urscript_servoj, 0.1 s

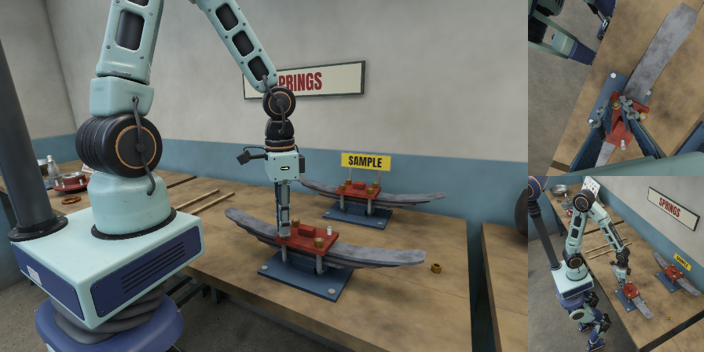R joints 1 15 -37 139 18 30 -5, 278 -179 127, 0 0 -100, 75 66 0, 18. Torso joints 380. Base. Camera -233 -484 431, 79 54 -29, 55 -83 -6
servoj([0.0205, 0.2647, -0.6480, 2.4344, 0.3225, 0.5174, -0.0849])
rq_move(221)
set_torso([0.380])
set_base([0.000, 0.000, 0.0000])

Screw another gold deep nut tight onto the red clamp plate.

servoj([-0.0678, 0.2937, -0.7500, 2.4298, 0.3955, 0.5389, 0.3184])
rq_move(255)
